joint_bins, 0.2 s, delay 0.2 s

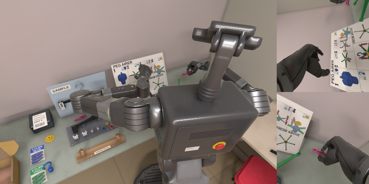R joints 38 48 -37 97 48 -49 29, 574 -242 983, 23 27 -93, 95 12 27, 8, tips 16 30 124, 16 63 126, 7 44 67, -10 42 59, -22 41 54. L joints 60 49 -84 135 -20 -75 33, 477 138 1088, 84 35 -42, -52 74 -42, 39, tips 15 -10 124, 15 -84 126, 6 -43 74, -10 -40 66, -21 -39 60. Torso joints 370. Base. Camera -359 275 1709, 72 -11 -68, -14 -99 1

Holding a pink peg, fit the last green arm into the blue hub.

128 128 128 128 128 128 128 0 128 128 128 128 128 128 128 128 128 128 128 128 128 128 128 132 150 132 130 163 152 133 104 128 128 128 128 128 128 128 128 128 128 128 128 128 128 128 128 128 128 128
